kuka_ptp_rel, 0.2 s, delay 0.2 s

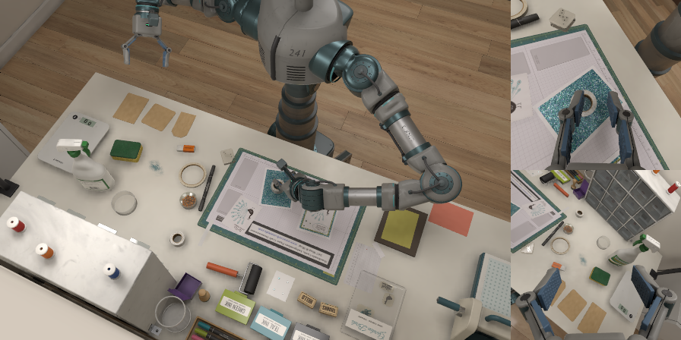R joints 30 72 18 143 -86 84 -9, 379 -272 356, 63 41 -66, 75 -52 41, 96. L joints 64 72 -85 127 -69 54 -62, 296 162 59, -25 -67 -70, -97 22 13, 34. Torso joints 282. Base. Camera 806 540 1298, -34 -33 -88, -64 76 -4

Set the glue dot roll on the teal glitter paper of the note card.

L: PTP_REL {A1 2.00, A2 1.68, A3 2.30, A4 0.01, A5 2.98, A6 3.68, A7 -0.12}
L: GRIP(70.1)
